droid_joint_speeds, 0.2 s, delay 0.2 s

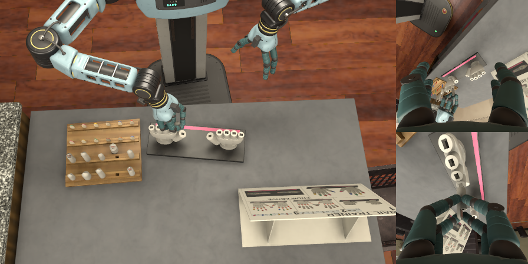R joints 93 48 -94 114 -94 65 98, 475 -88 174, 22 31 -93, -85 53 -3, 0, tips 19 -9 128, 19 7 128, -19 5 128, -19 -5 128. L joints 107 72 -83 139 107 -86 -76, 343 175 276, 15 -22 -96, 81 58 -1, 112, tips 19 66 131, 19 -66 131, -19 -66 131, -19 66 131. Torso joints 718. Base. Camera 994 -103 1445, -35 6 -93, 16 99 0

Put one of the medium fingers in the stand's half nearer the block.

[-0.01, 0.05, 0.00, 0.03, 0.00, 0.00, -0.02, 1.00, 0.001, -0.012, 0.007, 0.000, 0.017, 0.011, 0.000, 0.016, 0.008, 0.000, -0.019, 0.009, 0.00, 0.00, 0.00, 0.00, 0.00, 0.00, 0.00, 0.00, 0.000, 0.000, 0.000, 0.000, 0.000, 0.000, 0.000, 0.000, 0.000, 0.000, 0.000, 0.000, 0.000, 0.000, 0.000, 0.00]
